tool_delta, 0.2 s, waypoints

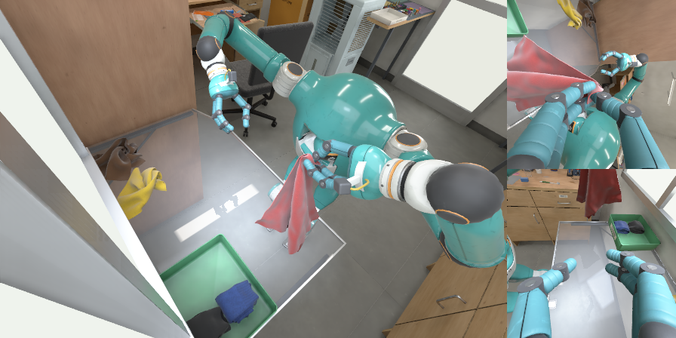R 9 484 546, 42 56 -72, -81 -13 -57, 43, tips 0 -31 145, 12 30 147, -12 28 147. L 165 353 311, -50 58 65, -17 -80 58, 0, tips 0 4 145, 12 -2 147, -12 0 146. Base. Camera 1574, 9 78 62, 99 -12 0

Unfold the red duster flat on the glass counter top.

R492496502500500502503t500499500i500501500m500501500 L503514510500500500500t500477485i500520489m500517490 B500500500
